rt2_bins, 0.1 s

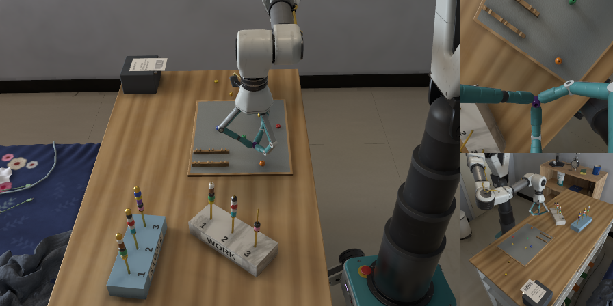R 434 -87 906, -1 0 -100, -100 3 1, 8, tips 0 -10 167, 8 5 167, -10 5 167. Base. Camera 552 836 1729, -4 -75 -66, -100 9 -4

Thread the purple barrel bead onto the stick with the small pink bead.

0 130 146 133 128 128 124 255 128 128 128 128 128 128 128 128 128 128 128 128
